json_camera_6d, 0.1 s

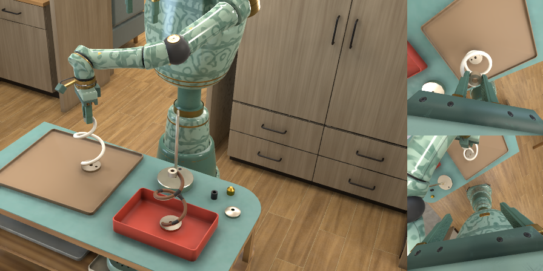R -203 -398 1686, -6 84 54, -75 -40 53, 110. L -386 -60 1710, -6 84 54, -44 -51 74, 26. Base. Camera 1108, 6 -84 -54
{"right": {"position": [-0.203, -0.398, 1.686], "rotation": [-0.656, 0.376, -0.654, -0.752, -0.396, 0.527], "gripper": 0.110}, "left": {"position": [-0.386, -0.060, 1.710], "rotation": [-0.897, 0.194, -0.398, -0.439, -0.507, 0.742], "gripper": 0.026}, "base": [0.000, 0.000, 0.000]}

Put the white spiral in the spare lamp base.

{"right": {"position": [-0.203, -0.398, 1.686], "rotation": [-0.656, 0.376, -0.654, -0.752, -0.396, 0.527], "gripper": 0.110}, "left": {"position": [-0.386, -0.069, 1.704], "rotation": [-0.897, 0.194, -0.398, -0.439, -0.508, 0.741], "gripper": 0.015}, "base": [0.000, 0.000, 0.000]}
